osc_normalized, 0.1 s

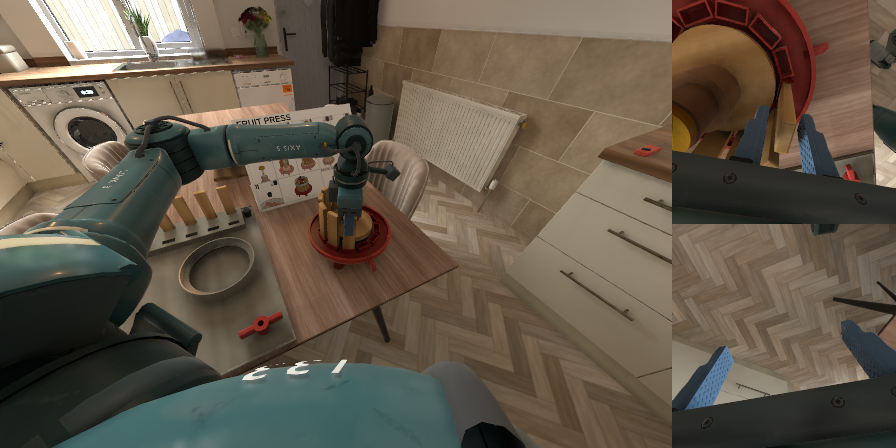R 327 -352 342, 0 0 -100, 0 100 0, 110. L 466 176 141, 0 -1 -100, -93 -37 0, 30. Base. Head 26 43. Camera 104 36 505, 66 32 -68, 43 -90 0

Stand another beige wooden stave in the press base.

[0.000, 0.000, 0.000, 0.000, 0.000, 0.000, -1.00, 0.000, 0.000, 0.056, 0.000, 0.000, 0.000, 0.45, 0.000, 0.000, 0.000, 0.000, 0.000]
